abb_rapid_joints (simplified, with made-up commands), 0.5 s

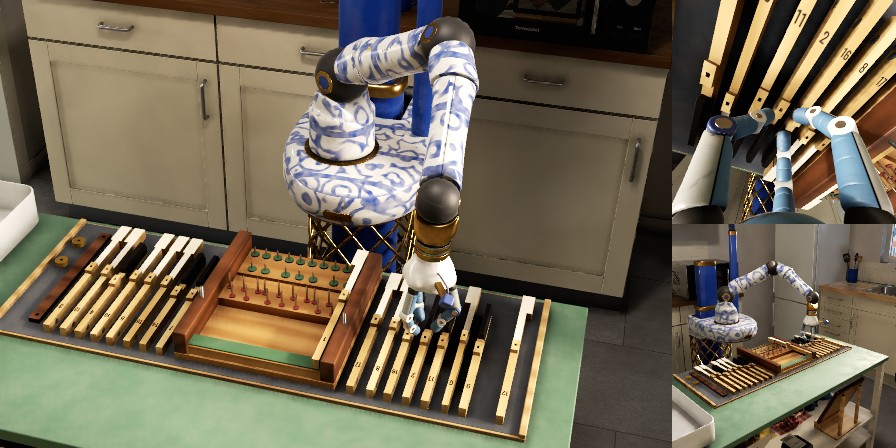R joints -60 56 -45 84 40 58 96, 518 278 69, 0 -4 -100, -1 -100 4, 25, tips 0 -21 146, 18 10 147, -18 10 147. Torso joints 518. Base. Camera 1909 507 1197, -80 -23 -55, -27 96 1
MoveAbsJ [-59.5,55.6,-44.6,83.8,40.2,58.5,96.4], v10, fine, tool0;
g_MoveTo 24.9;
Set_thumb [0.0,-20.6,146.3];
Set_index [17.7,10.3,146.9];
Set_middle [-17.6,10.1,146.7];
Set_torso [518.3];
Set_base [0.0,0.0,0.0];

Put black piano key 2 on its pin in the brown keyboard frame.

MoveAbsJ [-59.1,55.9,-43.8,84.2,40.6,57.3,95.9], v20, fine, tool0;
Set_thumb [0.0,-20.7,146.3];
Set_index [17.3,10.7,146.1];
Set_middle [-17.3,10.5,145.9];
Set_base [0.1,0.0,0.0];
